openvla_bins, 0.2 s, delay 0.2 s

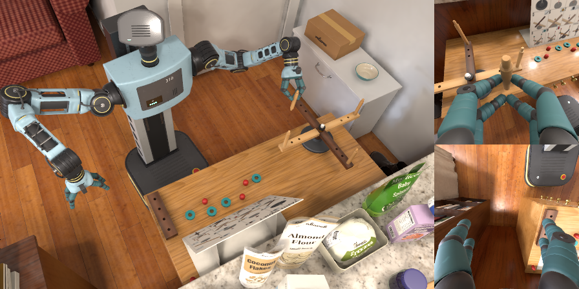R -464 173 1254, -2 54 84, 83 -46 31, 112, tips 19 -66 131, 19 66 131, -19 66 131, -19 -66 131. L 329 -205 1516, 10 97 20, -98 13 -12, 11, tips 19 13 131, 19 -14 131, -19 -8 128, -19 7 128. Base. Camera 2087, 2 -54 -84

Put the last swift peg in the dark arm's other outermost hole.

128 128 128 128 128 128 255 128 128 128 128 128 128 128 128 128 128 128 128 136 110 158 129 126 125 0 128 128 128 128 128 128 128 127 129 128 129 129 128 128 128
